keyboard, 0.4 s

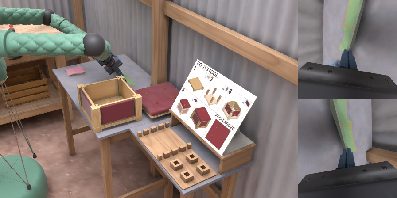R -178 1034 1953, 49 83 27, 73 -56 40, 2. L -243 1032 2074, 49 83 27, -73 56 -40, 2. Base. Camera 1103, 0 53 85, 100 -1 0

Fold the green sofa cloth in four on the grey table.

R> a21 f23 s11 j1 x1 L> a21 f24 s12 j1 x2
